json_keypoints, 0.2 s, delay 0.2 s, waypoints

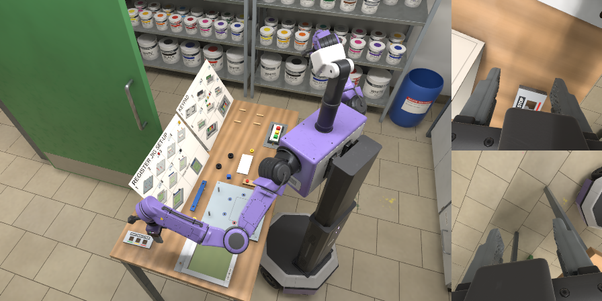R 484 -563 133, 0 0 -100, -95 31 0, 62. L 282 676 83, -1 -3 -100, -64 77 -2, 63. Base. Camera -355 818 1321, 49 -39 -78, -67 -75 -4
{"right": {"points": [483.3, -563.4, 252.8, 522.6, -575.9, 132.8, 444.7, -550.3, 132.7]}, "left": {"points": [283.6, 679.3, 203.2, 255.9, 707.6, 82.6, 309.0, 644.1, 83.9]}, "base": [0.0, 0.0, 0.000]}

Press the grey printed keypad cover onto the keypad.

{"right": {"points": [484.2, -563.5, 251.9, 523.4, -576.1, 132.0, 445.5, -550.4, 131.9]}, "left": {"points": [331.7, 736.7, 201.0, 307.7, 769.5, 80.8, 354.2, 701.0, 81.3]}, "base": [0.2, 0.0, 0.001]}
